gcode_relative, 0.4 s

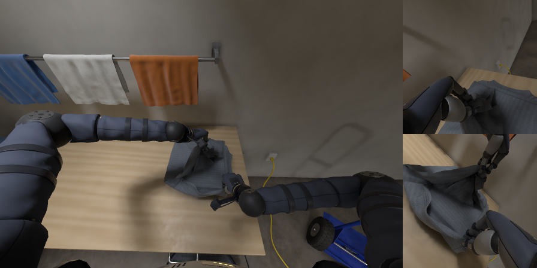R 373 -109 891, 7 1 -100, 98 18 7, 0, tips 16 40 126, 21 53 126, 6 49 125, -12 47 122, -27 49 110. L 535 -11 987, 0 -17 -98, -81 58 -10, 0, tips 14 -39 125, 19 -55 127, 4 -53 125, -13 -47 122, -28 -49 109. Base. Head 0 46. Camera 131 0 1494, 70 0 -72, 0 -100 0

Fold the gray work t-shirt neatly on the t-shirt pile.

T1 G91 G1 X1.9 Y0.1 Z2.6 A0.1 B-0.2 C0.2 S0.0
